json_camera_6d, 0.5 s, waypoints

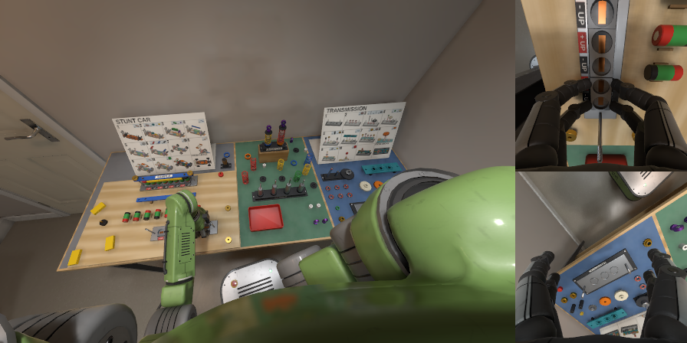R 517 193 607, 0 55 84, -90 -37 24, 126, tips 18 -74 147, 18 74 147, -18 74 147, -18 -74 147. L -237 241 746, 0 55 84, -10 -83 55, 25, tips 18 20 146, 18 -21 146, -18 -21 146, -18 20 146. Base. Camera 792, 0 -55 -84
{"right": {"position": [0.517, 0.193, 0.607], "rotation": [-0.441, 0.752, -0.490, -0.897, -0.369, 0.242], "gripper": 0.126, "thumb": [0.018, -0.074, 0.147], "index": [0.018, 0.074, 0.147], "middle": [-0.018, 0.074, 0.147], "ring": [-0.018, -0.074, 0.147]}, "left": {"position": [-0.237, 0.241, 0.746], "rotation": [-0.995, 0.086, -0.055, -0.102, -0.832, 0.545], "gripper": 0.025, "thumb": [0.018, 0.020, 0.146], "index": [0.018, -0.021, 0.146], "middle": [-0.018, -0.021, 0.146], "ring": [-0.018, 0.020, 0.146]}, "base": [0.000, 0.000, 0.000]}

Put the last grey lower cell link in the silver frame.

{"right": {"position": [0.517, 0.193, 0.607], "rotation": [-0.441, 0.752, -0.490, -0.897, -0.369, 0.242], "gripper": 0.126, "thumb": [0.018, -0.074, 0.147], "index": [0.018, 0.074, 0.147], "middle": [-0.018, 0.074, 0.147], "ring": [-0.018, -0.074, 0.147]}, "left": {"position": [-0.237, 0.241, 0.746], "rotation": [-0.995, 0.085, -0.054, -0.101, -0.832, 0.545], "gripper": 0.034, "thumb": [0.018, 0.026, 0.146], "index": [0.018, -0.024, 0.146], "middle": [-0.018, -0.024, 0.146], "ring": [-0.018, 0.026, 0.146]}, "base": [0.000, 0.000, 0.000]}
